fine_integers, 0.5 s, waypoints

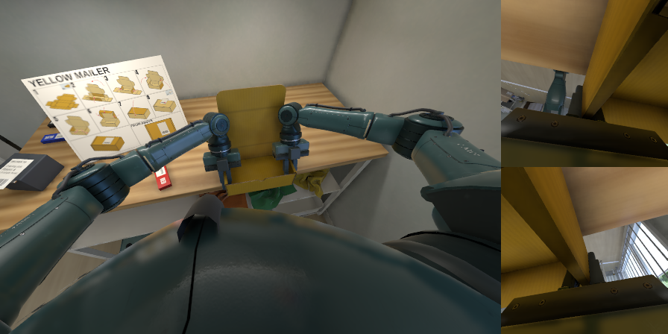R 390 -223 810, -47 1 -88, -3 -100 0, 15. L 399 0 807, -45 1 -89, -3 -100 0, 9. Base. Head -13 54. Camera 99 -16 1302, 58 -13 -80, -22 -98 0
39022,-22288,80983,-30409,418,7606,1529,39865,7,80654,-30494,428,7236,919,0,0,0,-2191,9368

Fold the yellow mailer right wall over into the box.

39126,-22283,81100,-30428,281,7609,29,39751,40,79653,-30502,325,7533,0,26,-20,-2,-2189,9359
